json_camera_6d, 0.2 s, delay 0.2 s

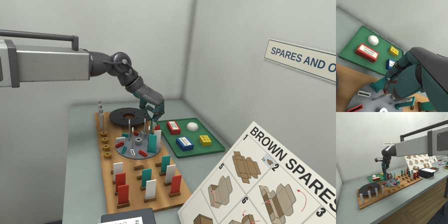R -56 20 822, -4 89 46, 99 -1 11, 6, tips 16 35 122, 23 55 121, 7 57 124, -8 29 65, -17 31 57. Base. Camera 1335, 9 -90 -43
{"arm": {"position": [-0.056, 0.020, 0.822], "rotation": [-0.101, -0.459, 0.883, 0.994, -0.013, 0.107], "gripper": 0.006, "thumb": [0.016, 0.035, 0.122], "index": [0.023, 0.055, 0.121], "middle": [0.007, 0.057, 0.124], "ring": [-0.008, 0.029, 0.065], "little": [-0.017, 0.031, 0.057]}, "base": [0.000, 0.000, 0.000]}

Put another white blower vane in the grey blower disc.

{"arm": {"position": [-0.067, 0.008, 0.765], "rotation": [0.198, -0.425, 0.883, 0.978, 0.139, -0.153], "gripper": 0.010, "thumb": [0.016, 0.035, 0.122], "index": [0.023, 0.058, 0.122], "middle": [0.007, 0.060, 0.123], "ring": [-0.009, 0.030, 0.071], "little": [-0.017, 0.031, 0.065]}, "base": [0.000, 0.000, 0.000]}
